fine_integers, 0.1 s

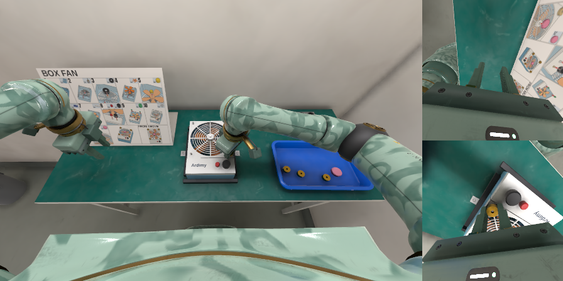R 399 -74 86, 1 0 -100, -72 70 0, 22. L 389 342 141, -1 0 -100, 100 -7 0, 36. Base. Camera 153 -1 564, 53 -1 -85, -2 -100 0
39902,-7365,8560,-12236,28880,-33,2224,38898,34152,14082,-22933,-21465,102,3570,0,0,0

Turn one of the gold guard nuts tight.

39943,-7401,8616,-5849,30825,-52,28,38909,34113,14090,-22940,-21481,75,3570,-2,-10,-4
